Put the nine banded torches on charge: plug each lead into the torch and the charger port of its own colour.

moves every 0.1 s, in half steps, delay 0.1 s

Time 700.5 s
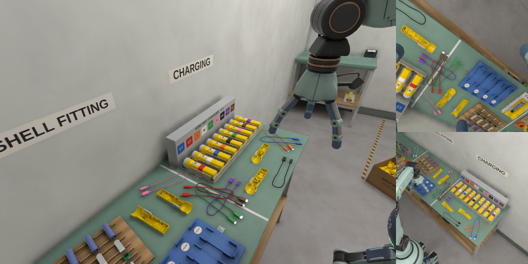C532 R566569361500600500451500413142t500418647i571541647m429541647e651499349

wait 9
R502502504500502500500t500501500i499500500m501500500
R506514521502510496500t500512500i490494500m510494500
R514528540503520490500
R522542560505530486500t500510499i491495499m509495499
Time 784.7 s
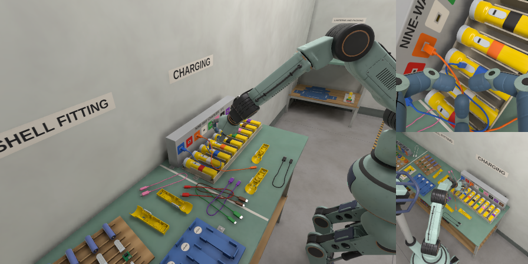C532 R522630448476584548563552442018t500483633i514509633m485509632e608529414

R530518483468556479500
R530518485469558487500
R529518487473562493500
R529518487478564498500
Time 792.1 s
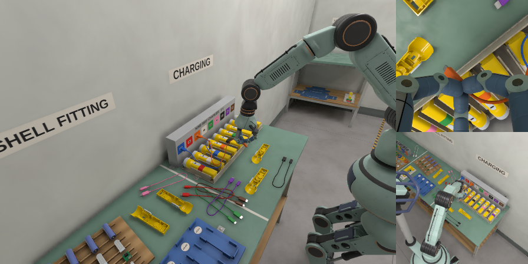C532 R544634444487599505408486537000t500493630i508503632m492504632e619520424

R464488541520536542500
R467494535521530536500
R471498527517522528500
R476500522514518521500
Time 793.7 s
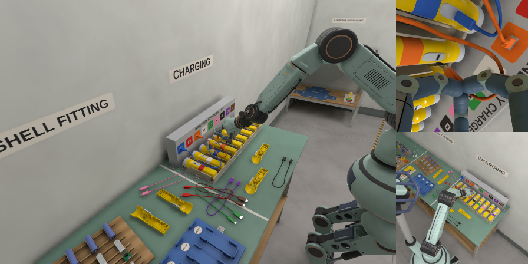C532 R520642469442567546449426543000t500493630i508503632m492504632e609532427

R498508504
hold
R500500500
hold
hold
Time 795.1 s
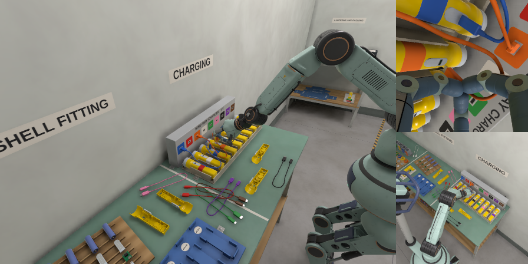C532 R520645468442567547450425544000t500493630i509503632m492504632e608534427

R498508502
R497506506
R499508508
R499508508
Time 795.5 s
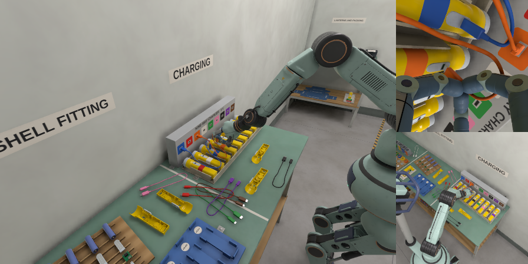C532 R519646469442566547451425545000t500493630i509503632m492504632e607535427

R497508508
R498510504
R500514500
hold
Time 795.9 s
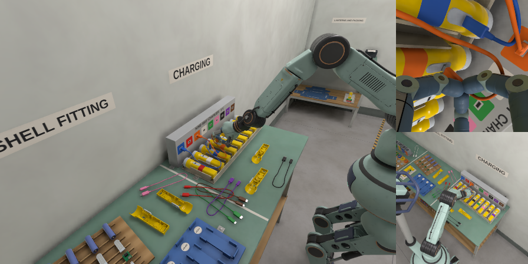C532 R519647470442566547451425545000t500494630i508504632m492504632e606537428

R502512498
hold
R500510498
Rt500507496
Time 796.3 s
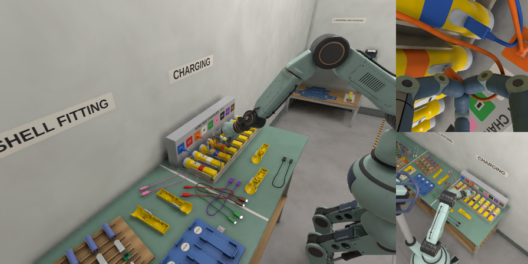C532 R519648470442566547451425545000t500494630i508504632m492505632e606537428

hold
hold
Rm513492489
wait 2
R500510500
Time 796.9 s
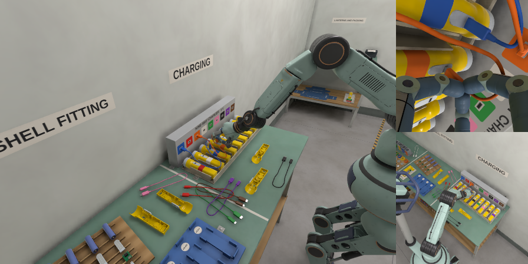C532 R519648470442566547451425545000t500495630i509504633m492505632e606537428

R500514500
R500518500
R500520500m513491489
R502524500
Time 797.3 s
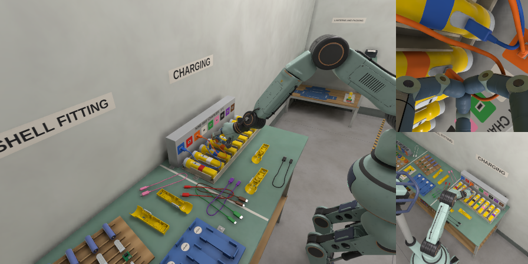C532 R519648470441566547451425544000t500495630i509505633m492506632e606537428

R502524500
hold
hold
R500516500
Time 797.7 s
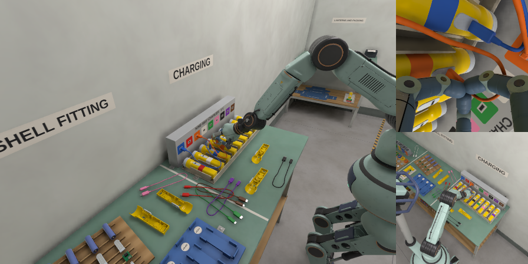C532 R519649470441566547452425545001t500496630i509506633m492507632e605538428

R500508502
R500502502
R500494502
R500494502
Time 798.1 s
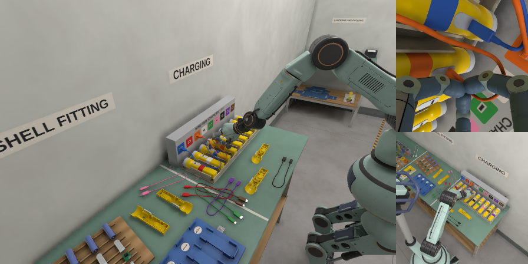C532 R519649470442566547451425545000t500495630i509505633m492506632e605537428

hold
R500498500
hold
hold
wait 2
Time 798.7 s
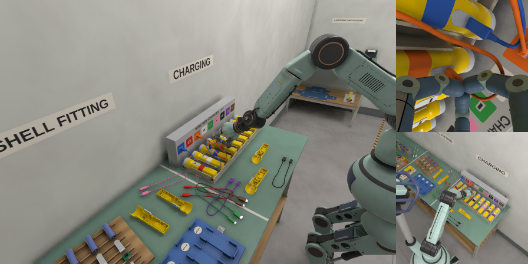C532 R519648470442566547451425545000t500494630i509504633m492505633e606537428

hold
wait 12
Rm513492489
Rt500502497i491496492m508495492
Rt500494500i500501497m499500497
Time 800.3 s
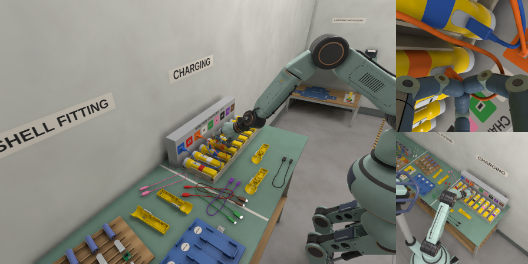C532 R519648470442566547451425545000t500494630i509504633m492505633e606537428

Rt500489502i505505500m493504500
Rt500490503i506506501m493505501
Ri507506502m494504502
Ri505504501
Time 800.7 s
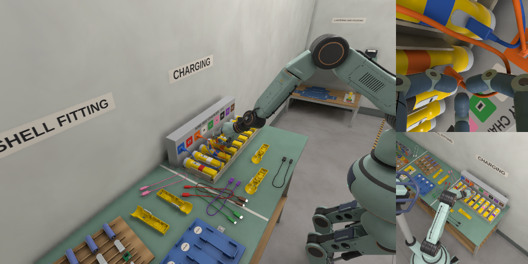C532 R519648470442566547451425545017t500483633i514508633m486508632e606537428

Ri504503500m499500500
R502496496i502502500
R515482485
R531466475498500498500
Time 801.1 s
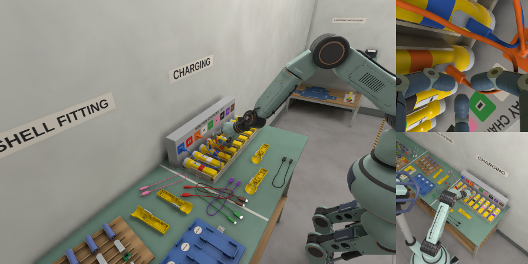C532 R520647469442566547451425545020t500483633i517510633m485508633e607535427

R537456471491494489500i499500500
R537460473484490480500i498498500
R528470481484488480500
R519476486486488483500
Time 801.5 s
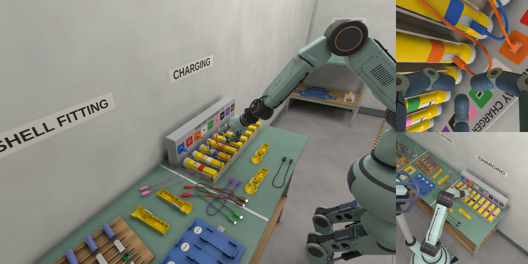C532 R528639463446575539442434547020t500483633i516510633m485508633e614526426

R515482489489490485500
R513486491491490487500
R513486491491490487500
R515486489491490487500
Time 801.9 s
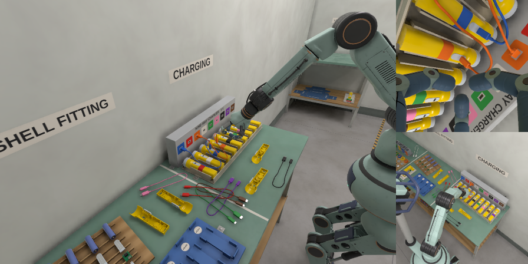C532 R531635461453584527430446547019t500483633i515509633m485508633e620521426

R519488488491488485500
R525486486492484483500
R536486483490478479500
R554488477487466469500
